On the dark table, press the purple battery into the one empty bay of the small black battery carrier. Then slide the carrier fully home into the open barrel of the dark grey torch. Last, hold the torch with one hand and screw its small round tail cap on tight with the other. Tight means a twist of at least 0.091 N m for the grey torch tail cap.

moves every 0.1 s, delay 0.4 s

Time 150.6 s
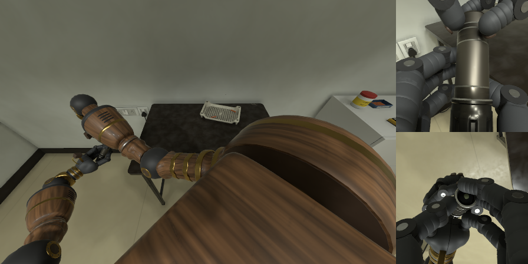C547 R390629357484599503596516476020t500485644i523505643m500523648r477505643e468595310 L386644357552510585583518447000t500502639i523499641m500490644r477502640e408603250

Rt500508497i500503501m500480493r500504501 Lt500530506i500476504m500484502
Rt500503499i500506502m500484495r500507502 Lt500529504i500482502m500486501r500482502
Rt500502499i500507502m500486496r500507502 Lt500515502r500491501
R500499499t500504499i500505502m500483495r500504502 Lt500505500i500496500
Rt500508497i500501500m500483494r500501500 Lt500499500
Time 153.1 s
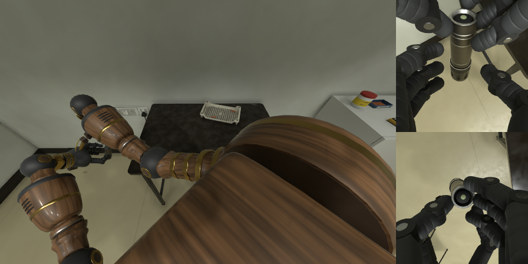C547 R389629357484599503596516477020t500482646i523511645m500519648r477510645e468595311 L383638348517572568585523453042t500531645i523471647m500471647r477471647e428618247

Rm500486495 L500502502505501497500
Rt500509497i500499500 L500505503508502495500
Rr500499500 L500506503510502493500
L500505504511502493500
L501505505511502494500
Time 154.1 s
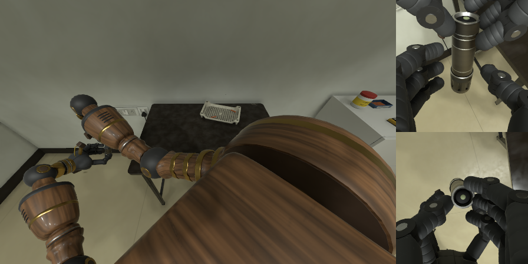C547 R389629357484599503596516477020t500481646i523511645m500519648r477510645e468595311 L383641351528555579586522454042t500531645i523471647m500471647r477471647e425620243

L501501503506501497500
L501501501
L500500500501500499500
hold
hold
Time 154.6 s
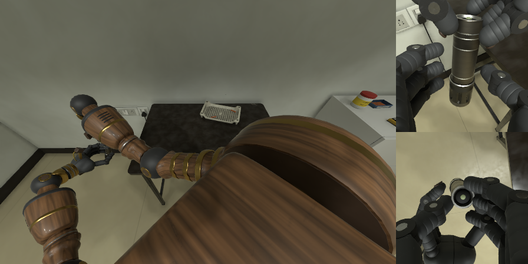C547 R389629357484599503596516477020t500481646i523511645m500519648r477510645e468595310 L384643354536537586587520455042t500531645i523471647m500471647r477471647e422620241

L501499500t500499500i500501500m500501500r500501500
Lt500495500i500505500m500505500r500505500
hold
Lt500495500i500505500m500505500r500505500
Lt500495500i500505500m500505500r500505500
Lt500495500i500505500m500505500r500505500
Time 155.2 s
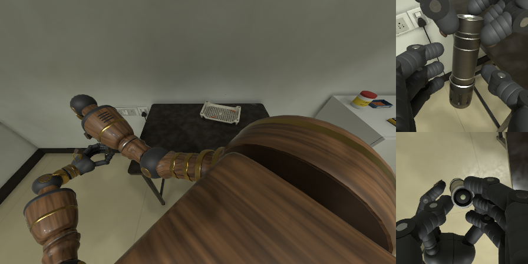C547 R389629357484599503596516477020t500481646i523511645m500519648r477510645e468595311 L384643354536535586587520455042t500531645i523471647m500471647r477472647e421619241

Lt500495500i500505500m500505500r500505500
Lt500497500i500505500m500505500r500505500
Lt500500499i500505500m500505500r500500499
Lt500498499i500501500m500501500r500502499
Rt500511496i500499500m500484495 Lt500484494i500506497m500506497r500508497
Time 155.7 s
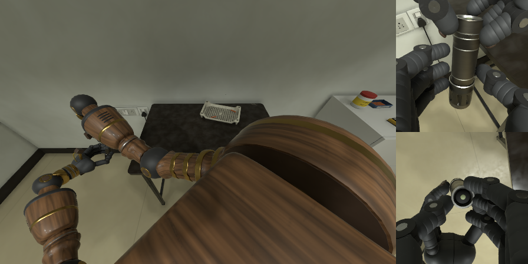C547 R389629357484599503596516477020t500481646i523511645m500519648r477510645e468595311 L384643354536535586587520455028t500525645i523479647m500478647r477479647e421619241

Rt500513495i500498499m500484494r500499499 Lt500471488i500513495m500512495r500515495
R500499500t500510497i500499500m500485495r500500499 L500499500t500465482i500517493m500517493r500519493
R499500500t500509497m500486495r500501500 L499500500t500467483i500517493
R499500499t500511496m500485494r500500501 L499500499m500517493
R500499499t500514495i500498499m500483494r500499500 Li500518493
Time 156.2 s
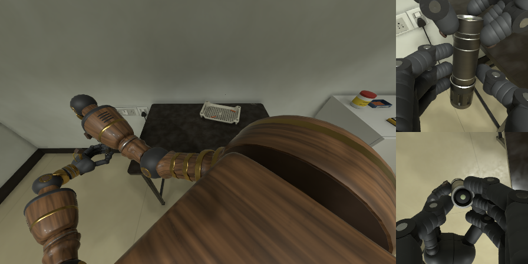C547 R389629357484599503596516477020t500481646i523511645m500519648r477510645e468595311 L384643354536535586587520455024t500524645i523482647m500482647r477480646e421619241

Rr500498499 Lm500518493
L500499500
L501499501
Rt500509497i500499500m500488496
Rt500503499i500500501m500496499
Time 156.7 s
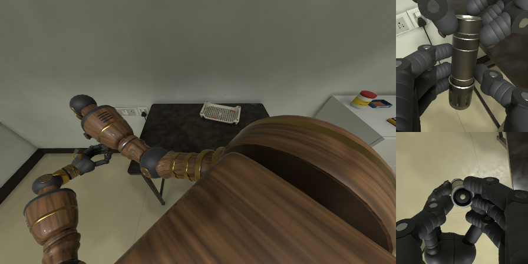C547 R389629357484599503596516477020t500482646i523511645m500519647r477510645e468595310 L384643354536535586587520455021t500521644i523482646m500482646r477480646e421619241

Rt500499500i500501500m500501500r500501500 L500499499
Rt500498500i500503500m500502500r500503501
Rt500497500i500504500m500503500r500505501
Rt500496499i500506500m500504499r500507500
Rt500490499i500512501m500507499r500513501
Rt500493499i500511501m500504499r500512501
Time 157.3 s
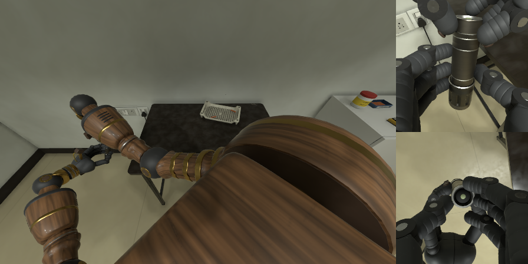C547 R389629357484599503596516477022t500481646i523510645m500520648r477509644e468595311 L384643354536535586587520455021t500521644i523482646m500482646r477480646e421619241

Ri500509501
Rt500499500i500505501r500505501
Rr500503501 L501500500501500500500
L501500501504501497500
L502501502508502495500
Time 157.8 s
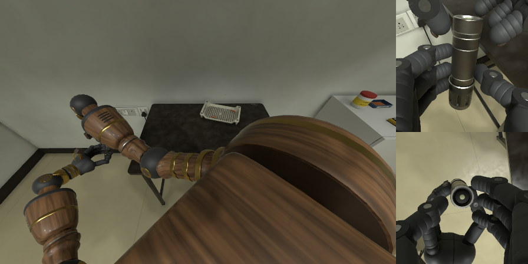C547 R389629357484599503596516477036t500473645i523521646m500526647r477520645e468595310 L384643354536535586587520455021t500521644i523482646m500482646r477480646e421619241

L501500502510502494500
L502501502509501493500
L502500502509501493500
L502500502510502494500
L502500502510502494500
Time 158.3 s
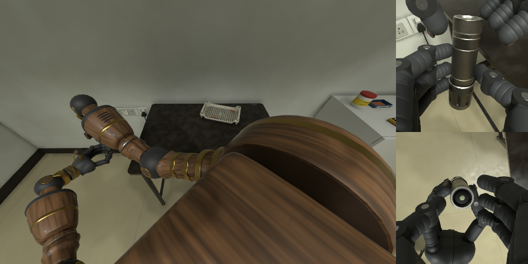C547 R389629357484599503596516477037t500472645i523526647m500526647r477526646e468595311 L384643355539528588587519455021t500521644i523482646m500482646r477480646e420619241

R500500500501495500500 L501500502508501494500
R500500500504477499500 L501500501505501496500
R501499500506459499500
R501499499507452499500
R501499499508450499500 L500499499
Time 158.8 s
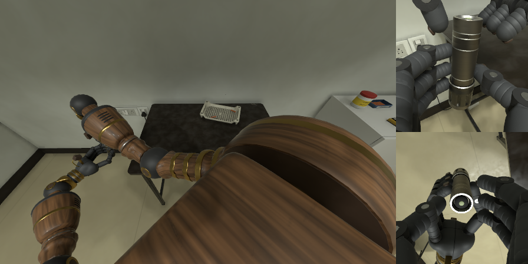C547 R389629357484599503596516477037t500472645i523526647m500526647r477526646e468595311 L385643356544507590588516456021t500521644i523482646m500482646r477480646e415614243

R500499499509450499500
R501499501509450499500
R501500501508450498500 L501500501
R501499501508450498500
R500499500508450499500
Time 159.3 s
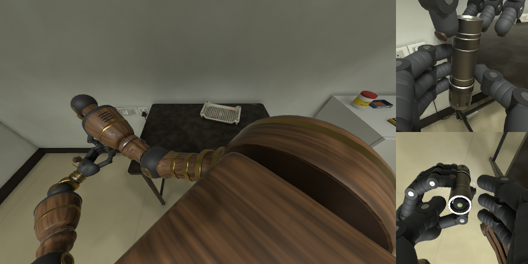C547 R389629357484599503588513546037t500472645i523526647m500526647r477526646e468595311 L385643356545501589588515455021t500521644i523482646m500482646r477480646e413612245

R500499499507455499500
R500500498504473499500 L500500499
hold
Lt500469484i500518492
R500499500
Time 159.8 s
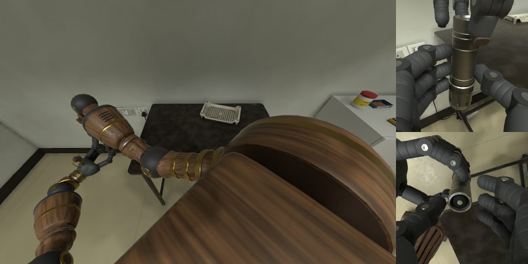C547 R389629358484599503513499599037t500472645i523526647m500526647r477526646e468595311 L385643356545502589588515455021t500521644i523482646m500482646r477480646e413611245

hold
Rt500506500i500495500m500494500r500495500
R500499499
Rt500506500i500495500r500495500
R499500499t500506500i500495500m500494500r500495500
R500500499i500495500r500495500
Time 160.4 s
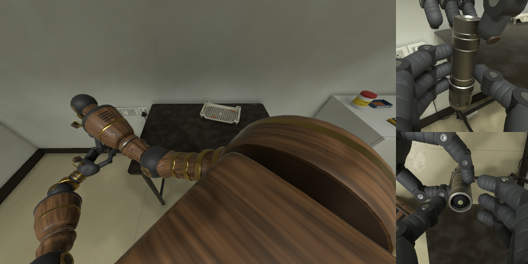C547 R389629357484599502489496599037t500472645i523526647m500526647r477526646e468595311 L385644356545502589588515455021t500521644i523482646m500482646r477480646e413612245

Rt500504498i500499499m500498499r500499499
R500499500500502501500t500509496i500498499m500495498r500498499
R500499500498512501500t500514494i500496498m500492497r500496498
R500499500497523501500
R500499500496527500500t500513496i500495499m500489497r500495499
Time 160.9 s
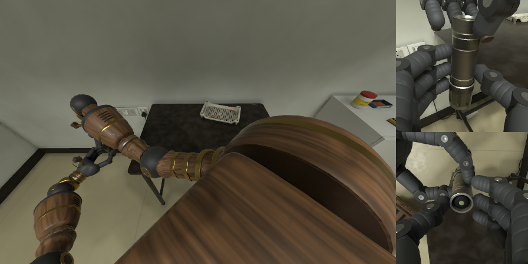C547 R389629357484599502489496599024t500478646i523519647m500520647r477519647e468595311 L385644356545502589588515455021t500521644i523482646m500482646r477480646e413612245

R500499500495527500500
R501499500496527501500m500487496
R501500501496527501500i500498499m500485495r500498499
R500499501496528501500t500511496 Lt500470486i500520492m500519492r500519493
R500499501496528501500i500498500m500484495r500499500
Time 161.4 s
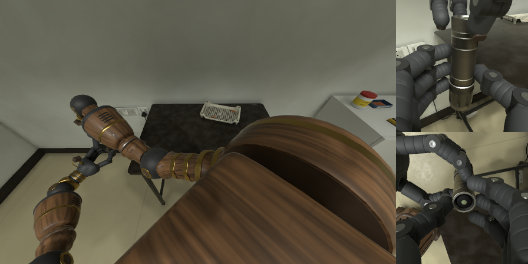C547 R389629357484599503517500598022t500482644i523514645m500522647r477514645e468595310 L385643356545502589588515455021t500520644i523481646m500482646r477481646e413611245

R500500500496527501500
R500500500495527501500
R501499500495528501500
R502498501496528500500t500509497i500502500m500487496
R501500501496528500500t500507498i500504501m500489497r500501501 L500499499
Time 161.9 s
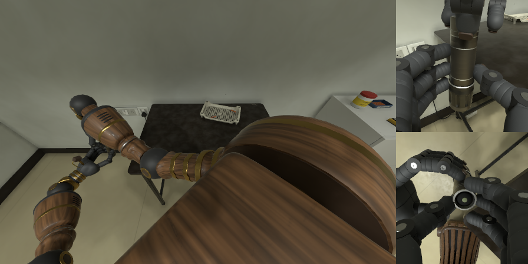C547 R389629357484599503564508577021t500483644i523511644m500522647r477511644e468595310 L385644356545502589588515455021t500520644i523481647m500481647r477480646e413611245

R499500500496525501500t500506498r500502501 L498500499
R499500500498515500500t500505499
R500500500499505500500t500505499m500488497
Rt500504498r500502500 L500498499
Rt500504498i500502500m500491497
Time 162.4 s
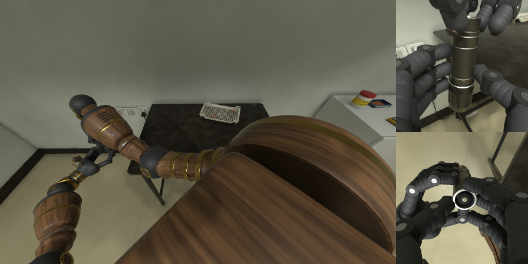C547 R389629357484599503593514535021t500484644i523510644m500522647r477511645e468595310 L386644356545502589588515455021t500520644i523481647m500481647r477480646e413612245

R502500501t500503499i500502501m500492498 L501499500t500479491i500515494m500514494r500514495
Rt500505499m500490497 Lt500494498i500504499m500504499r500504499
Rt500509497i500498500m500488496r500498500 Lt500501500i500499500m500499500r500499500
Rt500512496i500496499m500487496r500497499 L500498499t500502500i500498500m500498500r500498500
R500500500 Lt500503500i500497500m500497500r500497500
